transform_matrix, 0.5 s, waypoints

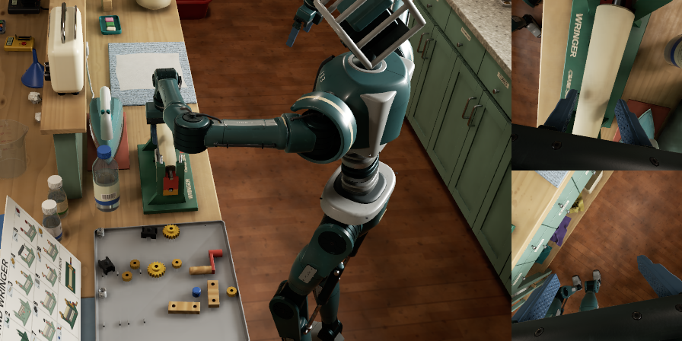R 357 -289 1193, 26 1 -96, 0 -100 -1, 110. L 512 222 1019, 0 -1 -100, 75 66 -1, 54. Base. Camera -415 1521 2286, 33 -68 -65, -86 -50 9
right matrix: 0.965 0.001 0.262 0.357 -0.002 -1.000 0.010 -0.289 0.262 -0.011 -0.965 1.193; gripper: 0.110
left matrix: -0.657 0.754 -0.001 0.512 0.754 0.657 -0.006 0.222 -0.004 -0.005 -1.000 1.019; gripper: 0.054
base: 0.000 0.000 0.000

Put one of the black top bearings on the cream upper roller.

right matrix: 0.965 0.001 0.263 0.357 -0.002 -1.000 0.010 -0.288 0.263 -0.011 -0.965 1.193
left matrix: -0.759 0.651 -0.003 0.479 0.651 0.759 0.004 0.357 0.005 0.001 -1.000 1.106; gripper: 0.028
